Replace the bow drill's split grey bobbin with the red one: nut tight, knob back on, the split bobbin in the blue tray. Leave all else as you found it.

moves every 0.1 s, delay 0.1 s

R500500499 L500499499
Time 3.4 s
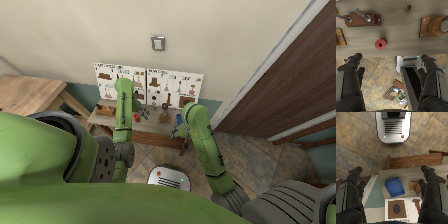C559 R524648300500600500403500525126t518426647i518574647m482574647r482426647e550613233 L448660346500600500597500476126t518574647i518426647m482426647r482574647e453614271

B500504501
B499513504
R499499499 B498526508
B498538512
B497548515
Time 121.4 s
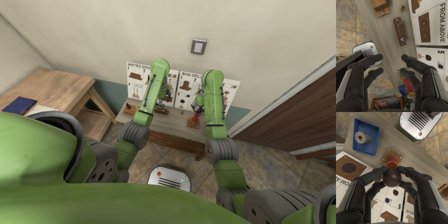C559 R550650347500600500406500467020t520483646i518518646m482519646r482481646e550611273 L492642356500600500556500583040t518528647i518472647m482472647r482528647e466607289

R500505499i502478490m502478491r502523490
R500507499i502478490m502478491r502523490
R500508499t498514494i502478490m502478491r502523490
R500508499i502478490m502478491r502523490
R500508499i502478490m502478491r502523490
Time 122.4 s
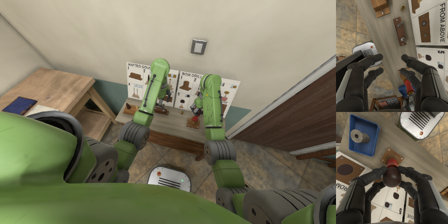C559 R550656348500600500406501467020t519483646i518518646m482519646r482481646e550615273 L492642356500600500556500583040t518528647i518472647m482472647r482528647e466607289

Ri502478491m502478491r502523490
Rt499507497i501489496m501489496r501512496
Rt500500501i500499500m500499500r500501500
Rt500499500i500501500m500501500r500499500
Rt500499500i500501500m500501500r500499500
Rt500499499i500501500m500502500r500498500
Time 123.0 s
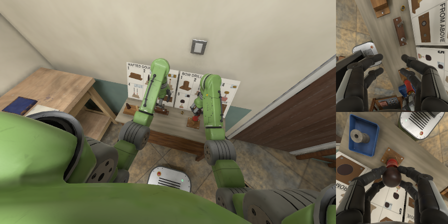C559 R550656348500600500406500467024t519480646i518520646m482521646r482479646e550615273 L492642356500600500556500583040t518528647i518472647m482472647r482528647e466607289

Rt500498500i500502500m500502500r500498500
Rt499493500i500506500m500507500r500493500
Rt499491500i500508500m500508500
Rt499494500i500506500m500505500r500496500
Ri500502500
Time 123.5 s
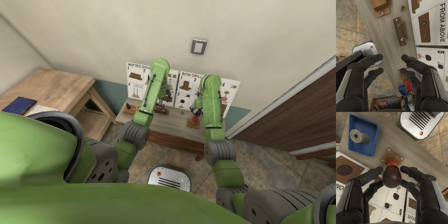C559 R550656347500600500406500467039t519472646i518527646m482528646r482473646e550616273 L492642356500600500556500583040t518528647i518472647m482472647r482528647e466607288

R500492499
R500480499
R503470496500498500500
R507466490500496500500
R515472482500492500500
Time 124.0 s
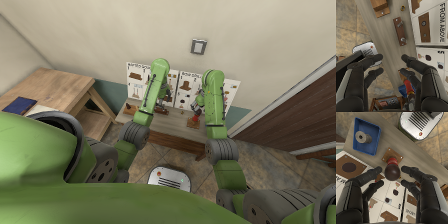C559 R551648346500600500406500465041t518471646i518528646m482529646r482472646e550611273 L492642356500600500556500583040t518528647i518472647m482472647r482528647e466607288

R523485473500487500500
R527496468499484500500
R527500468499484500500
R524500472499486500500
R520501477499489500500
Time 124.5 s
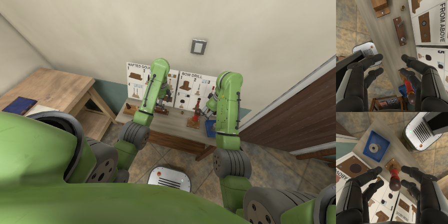C559 R562642333500600501417500444041t518471646i518528646m482529646r482472646e553606262 L492642356500600500556500583040t518528647i518472647m482472647r482528647e466607289

R516501481499491500500
R512500485499493499500e502501491
R508499490499495499500e501502495
hold
hold
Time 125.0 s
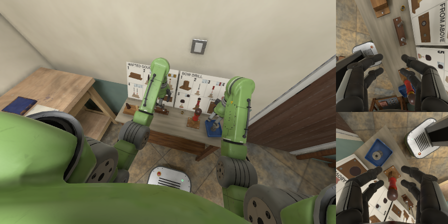C559 R569642326500600500425500434041t518471646i518528646m482529646r482472646e554606254 L492641356500600500556500583040t518528647i518472647m482472647r482528647e466607289

R500500499500500500500
hold
hold
hold
hold
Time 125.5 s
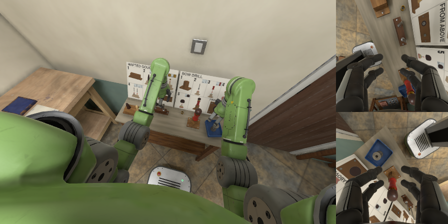C559 R569642326500600500425500434041t518471646i518528646m482529646r482472646e554606254 L492641356500600500556500583040t518528647i518472647m482472647r482528647e466607289

hold
hold
hold
hold
hold
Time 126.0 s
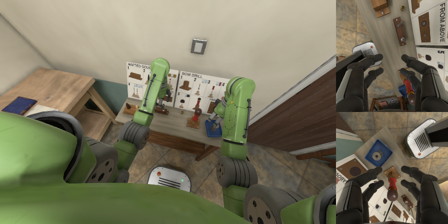C559 R569642326500600500425500434041t518471646i518528646m482529646r482472646e554606254 L492641356500600500556500583040t518528647i518472647m482472647r482528647e466607289

done
